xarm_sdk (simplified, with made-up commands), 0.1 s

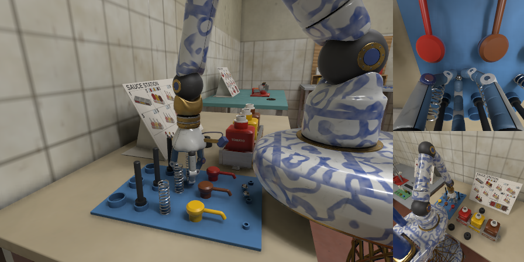R 396 44 23, 1 0 -100, 45 89 1, 12, tips 0 -12 146, 12 6 147, -14 8 147. Base. Camera 186 525 314, 35 -89 -29, -93 -36 -2
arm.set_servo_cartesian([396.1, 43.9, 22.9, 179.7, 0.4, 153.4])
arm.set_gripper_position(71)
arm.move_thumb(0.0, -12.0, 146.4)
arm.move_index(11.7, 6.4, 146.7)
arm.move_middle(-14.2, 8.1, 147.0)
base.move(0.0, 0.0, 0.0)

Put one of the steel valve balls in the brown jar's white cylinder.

arm.set_servo_cartesian([394.1, 44.2, 22.7, 179.9, 0.1, 153.5])
arm.set_gripper_position(0)
arm.move_thumb(0.0, -6.5, 143.3)
arm.move_index(3.7, 2.4, 141.7)
arm.move_middle(-4.9, 2.4, 141.9)
